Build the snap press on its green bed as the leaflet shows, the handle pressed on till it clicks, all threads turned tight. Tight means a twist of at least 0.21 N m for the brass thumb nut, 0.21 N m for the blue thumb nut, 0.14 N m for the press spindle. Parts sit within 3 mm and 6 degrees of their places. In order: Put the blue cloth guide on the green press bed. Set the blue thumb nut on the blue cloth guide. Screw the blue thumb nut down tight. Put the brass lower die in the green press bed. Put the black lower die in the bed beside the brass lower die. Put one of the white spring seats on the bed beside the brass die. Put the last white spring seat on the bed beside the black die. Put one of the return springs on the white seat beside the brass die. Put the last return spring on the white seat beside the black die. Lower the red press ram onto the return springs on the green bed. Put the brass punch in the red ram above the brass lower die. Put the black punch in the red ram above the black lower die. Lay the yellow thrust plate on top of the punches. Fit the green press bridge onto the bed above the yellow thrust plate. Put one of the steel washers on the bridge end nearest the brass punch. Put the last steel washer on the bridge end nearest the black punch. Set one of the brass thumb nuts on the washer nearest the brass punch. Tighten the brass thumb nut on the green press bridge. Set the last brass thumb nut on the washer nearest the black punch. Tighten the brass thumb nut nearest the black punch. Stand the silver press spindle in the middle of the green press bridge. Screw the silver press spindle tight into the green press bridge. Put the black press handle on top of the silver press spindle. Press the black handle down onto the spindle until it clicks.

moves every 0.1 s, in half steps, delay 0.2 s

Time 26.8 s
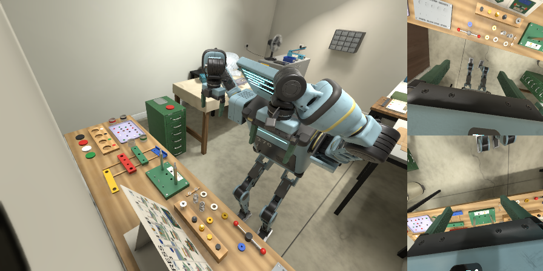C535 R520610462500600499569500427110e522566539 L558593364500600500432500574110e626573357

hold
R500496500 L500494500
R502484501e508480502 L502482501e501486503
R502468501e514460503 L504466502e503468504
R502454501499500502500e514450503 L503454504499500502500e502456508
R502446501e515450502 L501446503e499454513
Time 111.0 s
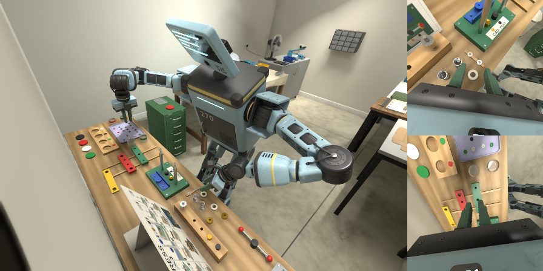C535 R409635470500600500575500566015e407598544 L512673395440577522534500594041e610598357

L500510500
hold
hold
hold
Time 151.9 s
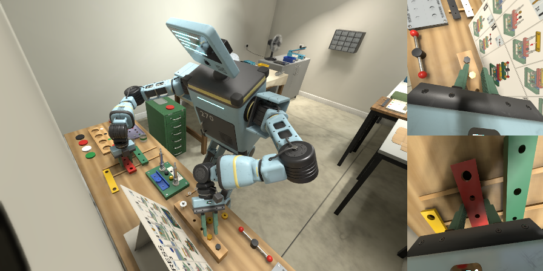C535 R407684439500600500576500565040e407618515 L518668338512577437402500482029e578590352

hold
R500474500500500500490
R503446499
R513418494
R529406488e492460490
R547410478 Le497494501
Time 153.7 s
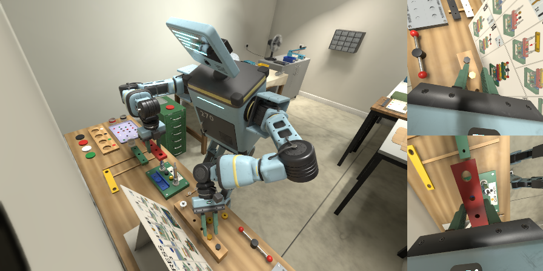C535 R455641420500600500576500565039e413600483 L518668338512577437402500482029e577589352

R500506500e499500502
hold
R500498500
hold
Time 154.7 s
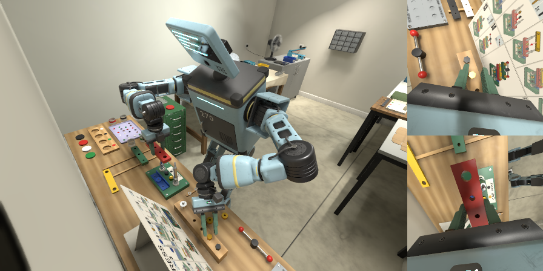C535 R459643419500600500576500565039e414599480 L518668338512577437402500482029e577590352

R532530495
R510540499
R500536500
R500522500
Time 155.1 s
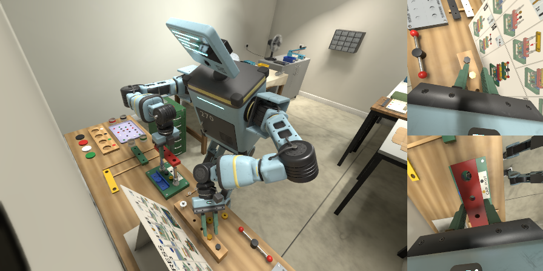C535 R469647417499600499576501565039e418601474 L518668338512577437402500482029e577590352

R500514500
R500510500
hold
R500500500
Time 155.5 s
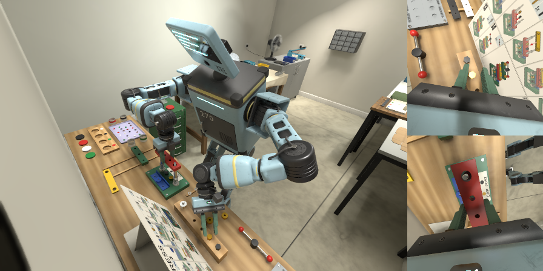C535 R469653417499600499576501565039e418604474 L518668338512577437402500482029e577590352

hold
hold
R500522500
R500546500e502520501
R500554500e502522501
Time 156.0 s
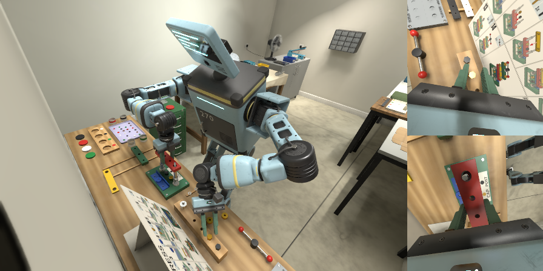C535 R469654417499600499576501565039e418605474 L518668338512577437402500482029e577590352

R500548500
R500534500
R500520500500500500510
R500508500500500500508
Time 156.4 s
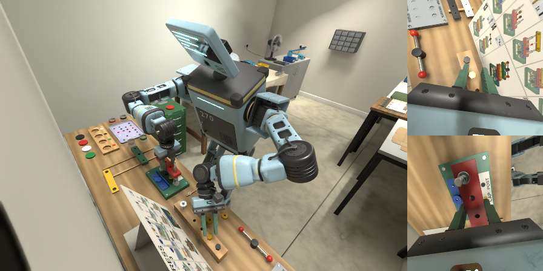C535 R469665417499600499576501565039e419610475 L518668338512577437402500482029e577590352

hold
hold
hold
hold
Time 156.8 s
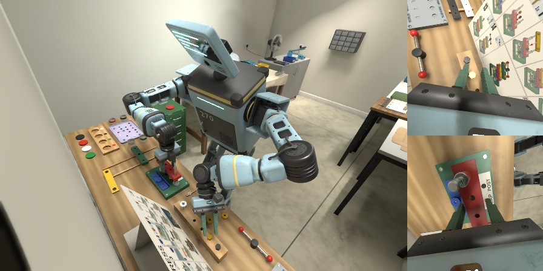C535 R468668417499600499576501565047e419611475 L518668338512577437402500482029e577590352

R500474500 L499514502
R499446502 L501526503
R491422506 L502532501499500502500
R480412516 L500532500
R462418533 L499524502
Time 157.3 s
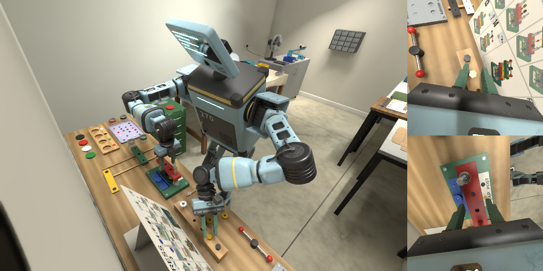C535 R468660417499600499576501565047e419609475 L518672338512577437402500482029e576591352

R444436549500502500500e465460561 L499516502500500500482
R432458561 L500508500
R427474565501502498500
R423482567503504499500
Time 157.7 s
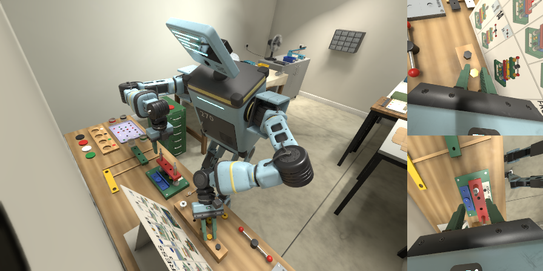C535 R459643425499600499577502564047e413599483 L518676338511577437402499482018e575594352

R423484567
R423486567500502500500 L500502500501500498493
R423486567501502498500
R423486567503502499500e493490595 L500502500500500500500
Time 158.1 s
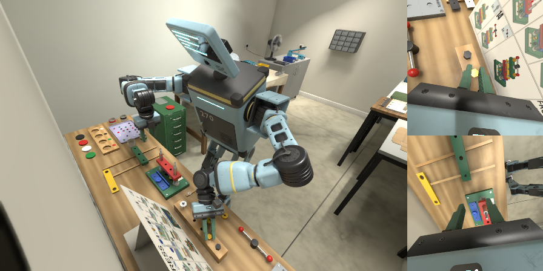C535 R442639440499600499578501563047e406598504 L518676338511577437402499482016e575594352

R424486565502504501500
R431486562
R438488555501502498500
R453492539
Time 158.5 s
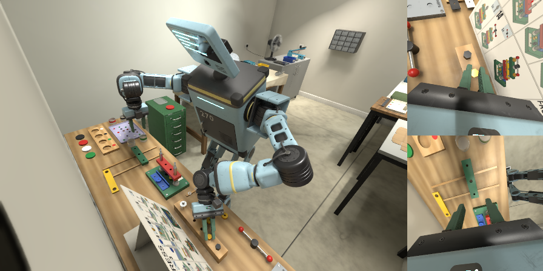C535 R425636455500600499579501561047e404597525 L518676338511576437402499482016e575594352

R472494525
R488498511
hold
hold
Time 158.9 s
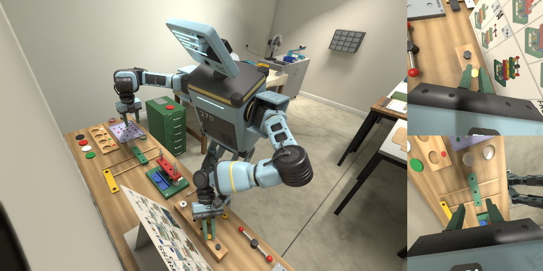C535 R417634463501600499579500561047e405597537 L518676338511576437402499482016e575594352

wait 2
L502480501
L502460501
L500458500
L498468503
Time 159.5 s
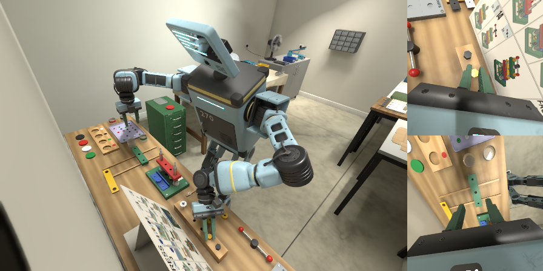C535 R416634463500600500579500561047e405597537 L518675338511577437402500482016e575593352

L489474521500508500500
L477478542500518500500
L467474565498524499500e472480503
L459468581498530499500e461476505
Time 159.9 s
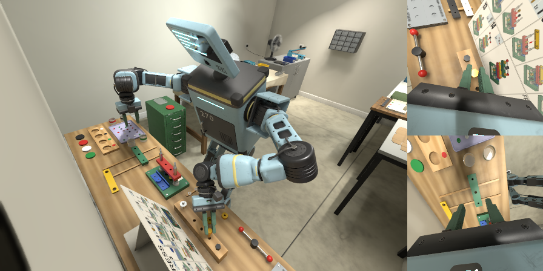C535 R416634463500600500579500561047e405597537 L517667340510577437401499484016e577590352

L457468589501532498500e454478508
L457468589501532498500e454478508
L457468589500534500500e449480512
L457468589500534500500e444478516
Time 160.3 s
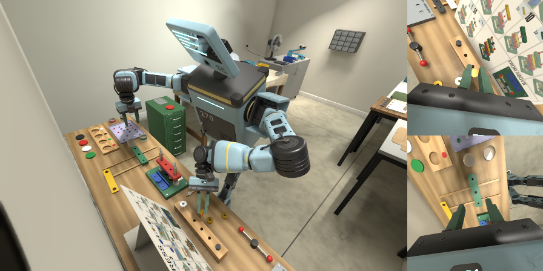C535 R416634463500600500579500561047e405597537 L509661357496576436400500506016e569585353

L458468590501532498500e443476518
L456466590500532500500
L456468590500534500500
L457468591500534500500
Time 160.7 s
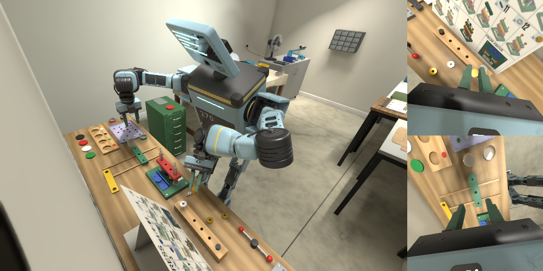C535 R416634463500600500579500561047e405597537 L500653377480577439405501531016e557580357

L458466590502534501500
L457468591502532501500
L457468591500532500500e442472541
L458472587501532498500
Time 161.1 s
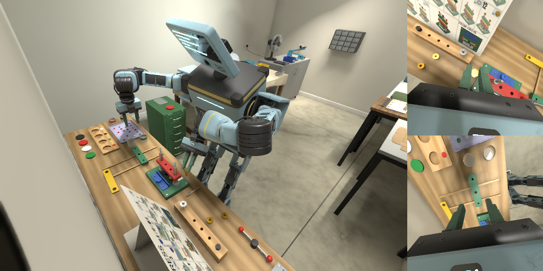C535 R416634463500600500579500561047e405597537 L490646397465576446416500555016e544576363

L448492562500528500500
L439520532500522500500
L446546498500514500500
L462556478
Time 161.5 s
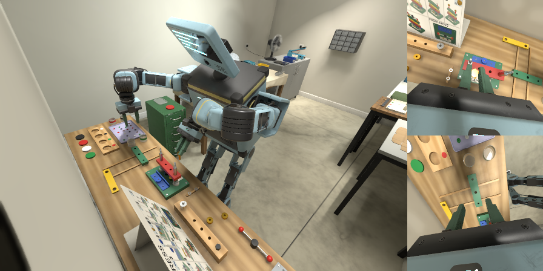C535 R416634463500600500579500561047e405597537 L480641415454577455431500572016e532572372

L481550481
L495534492
L500518500
L500508500
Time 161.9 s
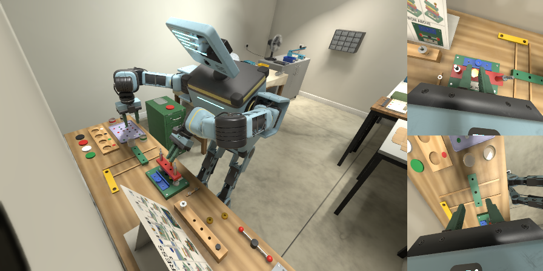C535 R416634463500600500579500561047e405597537 L472651413451577459436500577016e529579372

hold
hold
hold
hold
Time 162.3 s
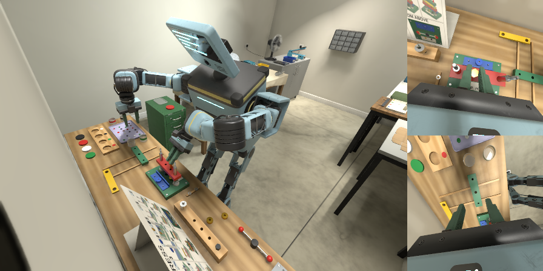C535 R416634463500600500579500561047e405597537 L471654413451577459436500577016e528581372

hold
L498500496502500501500
L497502493504498501500
L498506496
L498510499500500500500
L500512500
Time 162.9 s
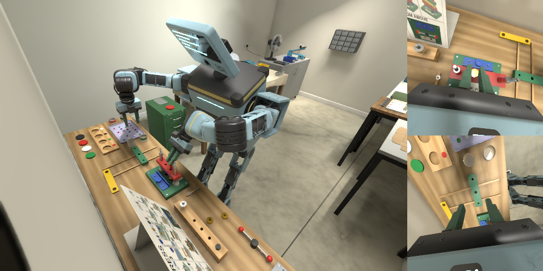C535 R416634463500600500579500561047e405597537 L471654412451577460435499576016e529581371

L500510500
hold
L500502500
hold
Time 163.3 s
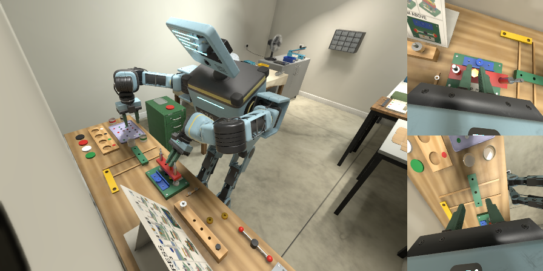C535 R416634463500600500579500561047e405597537 L471656412451577459435499576016e529583371

hold
L500512500
L500524500
L500524500
L500520500
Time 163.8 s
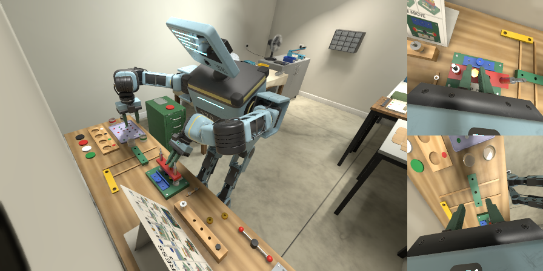C535 R416634463500600500579500561047e405597537 L471658412451577460435499576016e528584371

L500514500
L500510500500500500510
L500506500500500500509
hold
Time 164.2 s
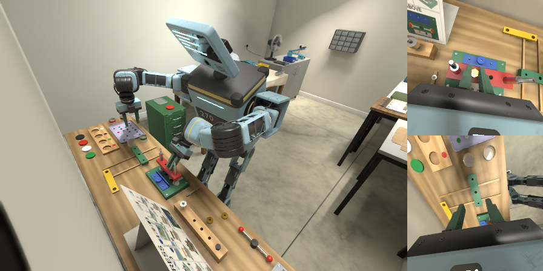C535 R416634463500600500579500561047e405597537 L471662412451577459435499576016e527587371

hold
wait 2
L500476500
L501448498
L504422493500498500500
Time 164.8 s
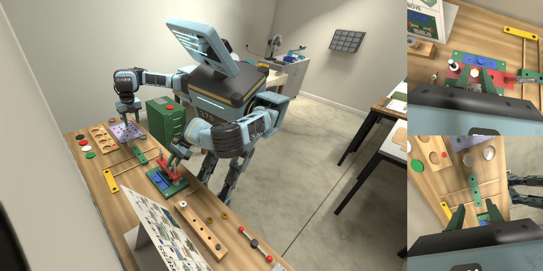C535 R416634463500600500579500561047e405597537 L471663412451577460435499576025e527587371

L511410483500494500504e533438493
L526422460500486500500e548444486
L540446438500478500500e561460473
L550478420500472500500
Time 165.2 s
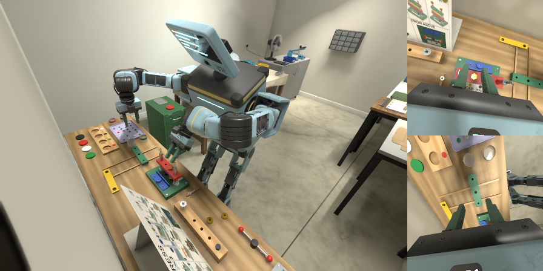C535 R416635463500600500579500561047e405597537 L473645409452577458433499574029e532577370

L554506413500468500500
L557520413500468500500
L557526413498468499500
L557530413498468499500
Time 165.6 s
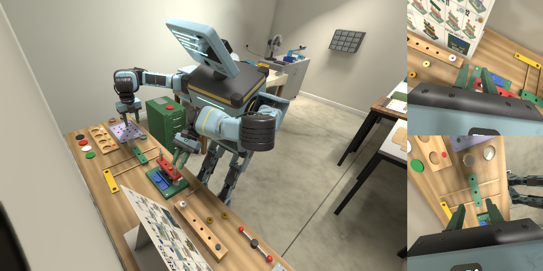C535 R416634463500600500579500561047e405597537 L484642392463577449418499558029e546573363

L556528414500470500500
L557528416500470500500e565516480
L557528416500468500500e559516486
L556528414498468499500e555518488
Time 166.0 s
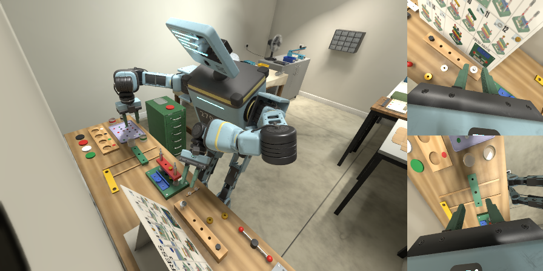C535 R416634463500600500579500561047e405597537 L496648372476577441407499537029e561578356

L556528414498470499500
L556526417500470500500
R500500500 L558528418500468500500
L556526417500468500500
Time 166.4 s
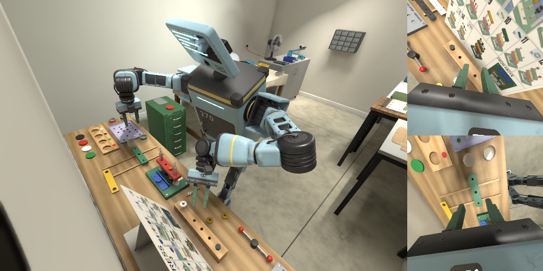C535 R416634463500600500579500561047e405597537 L509654353491577437401500514029e574582353

L555528419500470500500
L551530428498474499500e526514500
L542532439498478499500
L523528465499486502500
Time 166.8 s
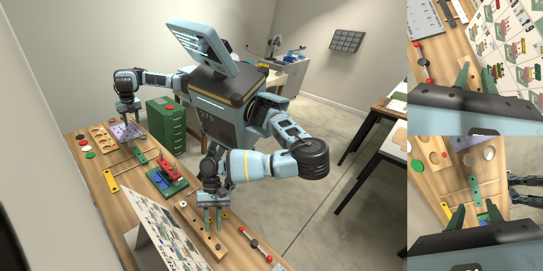C535 R416634463500600500579500561047e405597537 L521661335506577437401500490029e585587353

L508526488
L500518500
L499508502
hold
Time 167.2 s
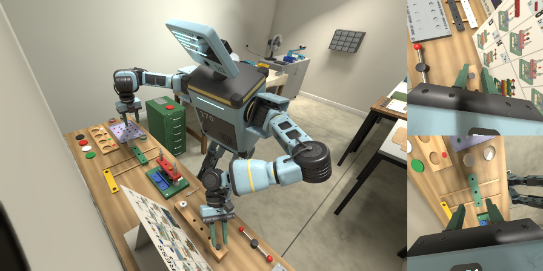C535 R416634463500600500579500561047e405597537 L526667329512577437402499481029e588590352

hold
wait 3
L501514503
L499528504499502497500
L499534504
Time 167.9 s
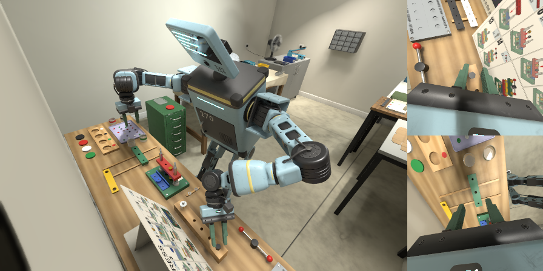C535 R416634463500600500579500561047e405597537 L525668329511577437402499482029e587590352

L501530503
L502524501
L500518500
hold
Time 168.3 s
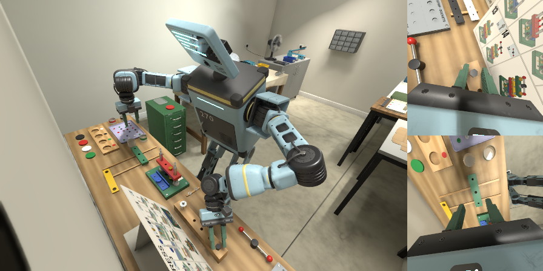C535 R416634463500600500579500561047e405597537 L526675330512576437402501482029e585593352

hold
L500500500500500500481
hold
hold
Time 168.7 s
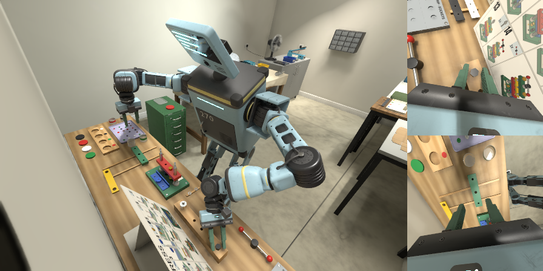C535 R416634463500600500579500561047e405597537 L525676330512576437402501482027e584595352

hold
hold
L500500500500500500493
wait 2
L500478500
L500458500
L501458503
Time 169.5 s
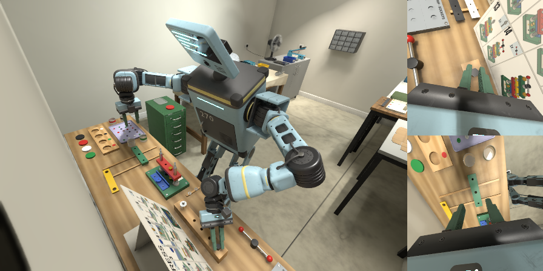C535 R416634463500600500579500561047e405597537 L526676330512576437402501482016e584595352

L501466503e508478503
L495462508500502500500
L486456522500508500500
L473464552500516500500
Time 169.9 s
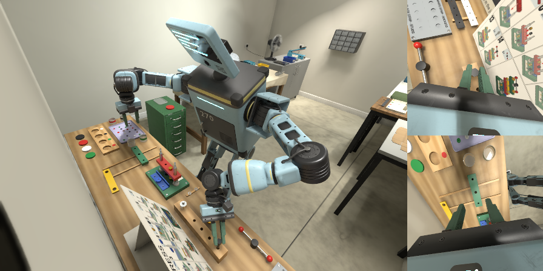C535 R416634463500600500579500561047e405597537 L525667330511576436402500483016e587590352

L458470575500522500500
L452476585500526500500
L449476589500528500500e448480502
L449476589500528500500e439478506
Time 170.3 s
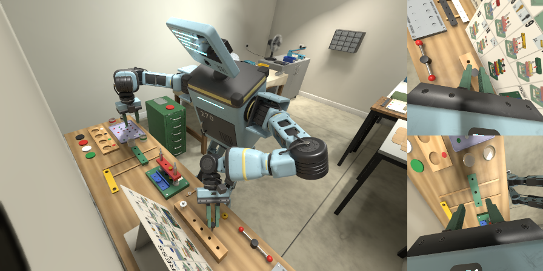C535 R416634463500600500579500561047e405597537 L518659343503576436400500496016e584587353

L449476589500528500500e435480508
L452478588500526500500
L452478588500526500500
L451476590500528500500
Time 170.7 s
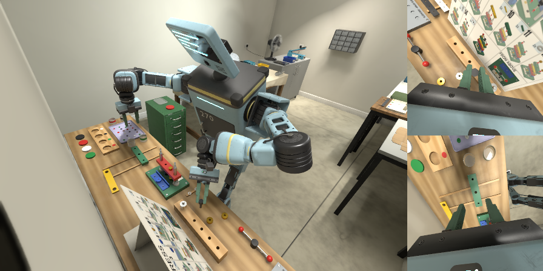C535 R416634463500600500579500561047e405597537 L507654363489576436402500518016e571582354

L451478590501528498500
L451478590501528498500
L451476590500528500500e425482535
L451476590502528501500e428478541
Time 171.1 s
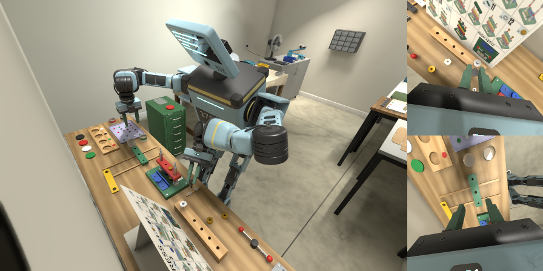C535 R416634463500600500579500561047e405597537 L497649383476576440407501538016e555579357

L451476590502528501500
L453478591500528500500
L453478591500526500500
L450476592500526500500
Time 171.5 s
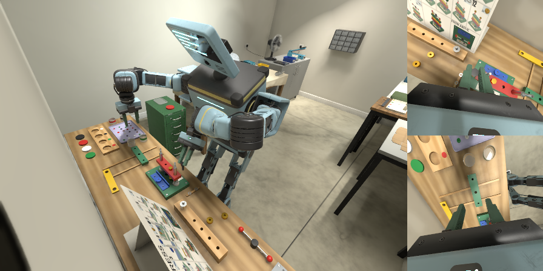C535 R416634463500600500579500561047e405597537 L486643403464577447418500557016e539575366

L451480587500528500500
L444502561502524501500
L437526528502518501500
L444548497500510500500
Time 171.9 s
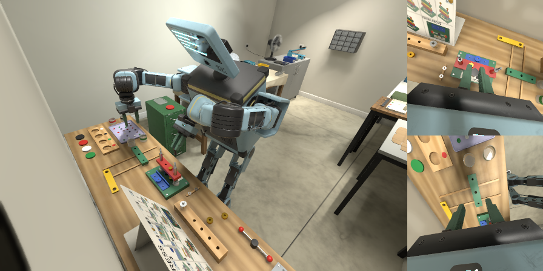C535 R416634463500600500579500561047e405597537 L475639423454576455431501572016e526572377

L461558479
L480550480
L494534491
L501518498
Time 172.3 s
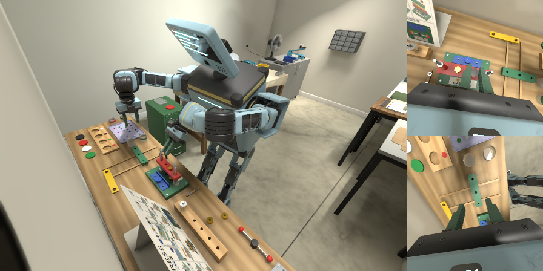C535 R416634463500600500579500561047e405597537 L465650422451577458435500576016e521579379

L500508500
hold
hold
hold
